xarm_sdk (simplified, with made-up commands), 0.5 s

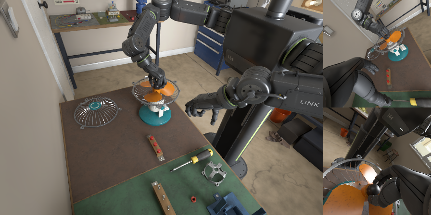R 449 -144 188, 0 1 -100, -79 62 1, 25, tips 13 20 104, 20 58 105, 5 57 105, -8 34 55, -18 33 50. L 432 151 258, 0 0 -100, -50 87 0, 66, tips 13 0 105, 20 -78 106, 5 -78 105, -8 -34 56, -18 -33 50. Base. Camera 740 428 651, -36 -64 -68, -89 44 6
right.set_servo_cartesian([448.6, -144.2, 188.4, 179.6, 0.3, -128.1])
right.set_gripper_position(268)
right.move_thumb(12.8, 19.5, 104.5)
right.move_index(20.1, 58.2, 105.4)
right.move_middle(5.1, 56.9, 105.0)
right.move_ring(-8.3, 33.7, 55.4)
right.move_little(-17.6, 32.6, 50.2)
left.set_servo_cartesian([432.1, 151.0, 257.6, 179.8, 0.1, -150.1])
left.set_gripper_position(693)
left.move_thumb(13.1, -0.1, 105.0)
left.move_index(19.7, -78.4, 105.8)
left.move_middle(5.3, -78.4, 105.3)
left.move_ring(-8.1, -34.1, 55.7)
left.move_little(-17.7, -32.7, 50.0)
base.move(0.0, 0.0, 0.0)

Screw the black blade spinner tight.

right.set_servo_cartesian([448.6, -145.7, 188.7, 179.9, -0.1, -126.4])
right.set_gripper_position(51)
right.move_thumb(14.7, 41.6, 97.9)
right.move_index(18.6, 46.2, 102.4)
right.move_middle(4.9, 46.1, 101.4)
right.move_ring(-8.3, 33.7, 52.4)
right.move_little(-17.6, 32.6, 48.7)
left.set_servo_cartesian([431.3, 150.5, 257.7, 179.9, 0.0, -150.1])
left.set_gripper_position(694)
left.move_thumb(13.0, -0.7, 105.0)
left.move_index(19.7, -78.0, 105.8)
left.move_ring(-8.1, -34.1, 55.8)
left.move_little(-17.6, -32.7, 50.0)
